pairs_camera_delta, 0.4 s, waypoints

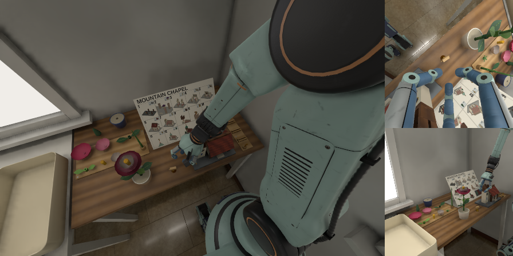R -48 122 622, -43 57 70, -64 -74 21, 30, tips 0 -23 146, 20 11 146, -20 11 146. Base. Camera 763, 0 -54 -84

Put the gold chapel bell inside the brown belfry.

position x=-38 y=+64 z=+80 rotation rx=-1.8 ry=-1.9 rz=+2.7 index index_x=+0 index_y=+0 index_z=+0 middle middle_x=+0 middle_y=+1 middle_z=+0 | base forward=+0 left=+0 turn_left=+0.0
